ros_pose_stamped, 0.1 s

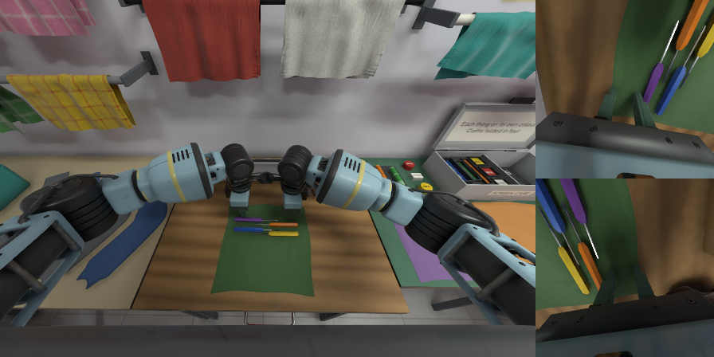R 512 -70 797, -1 -1 -100, 100 -3 -1, 31. L 520 77 796, -1 1 -100, -100 2 1, 29. Base. Head 0 48. Camera 192 0 1310, 67 0 -74, 0 -100 0
right_pose: {position: {x: 0.5123, y: -0.0701, z: 0.7970}, orientation: {x: 0.719, y: 0.695, z: -0.006, w: 0.002}}
right_gripper: {position: 0.0308}
left_pose: {position: {x: 0.5196, y: 0.0774, z: 0.7961}, orientation: {x: 0.702, y: -0.713, z: -0.006, w: 0.000}}
left_gripper: {position: 0.0289}
base: {forward: 0.0000, left: 0.0000, turn_left: 0.000}
head: {pan: -0.002, tilt: 0.839}

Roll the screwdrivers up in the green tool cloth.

right_pose: {position: {x: 0.5125, y: -0.0703, z: 0.7931}, orientation: {x: 0.719, y: 0.695, z: -0.006, w: 0.002}}
left_pose: {position: {x: 0.5198, y: 0.0775, z: 0.7917}, orientation: {x: 0.702, y: -0.712, z: -0.005, w: 0.000}}
left_gripper: {position: 0.0284}
